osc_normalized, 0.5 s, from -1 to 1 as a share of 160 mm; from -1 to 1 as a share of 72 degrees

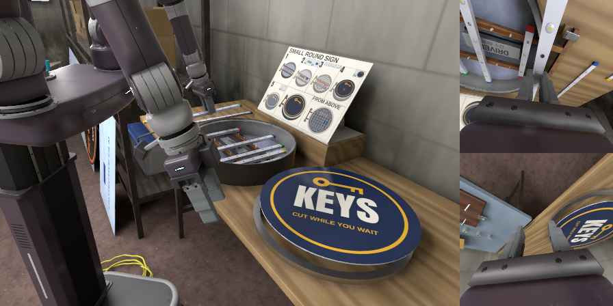R 456 -256 203, 38 1 -93, -1 100 1, 50. L 298 426 138, 23 23 -95, -71 70 0, 17. Base. Camera 547 -671 530, -13 88 -46, 99 16 2

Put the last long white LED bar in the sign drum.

[-0.008, -0.001, 0.003, 0.000, 0.000, 0.000, -0.06, -0.008, -0.001, 0.003, 0.001, -0.001, 0.000, 1.00, -0.397, -0.206, -0.085]
